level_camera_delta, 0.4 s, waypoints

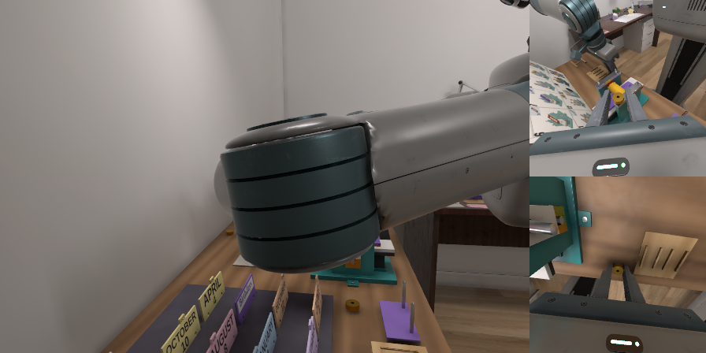R 316 347 861, 25 97 -6, 23 0 97, 25. L 153 219 712, 66 52 53, 63 0 -78, 34. Camera 363, -1 17 98, 100 3 0

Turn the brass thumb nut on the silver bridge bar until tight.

R500500500500500500475 L498501499463494544500
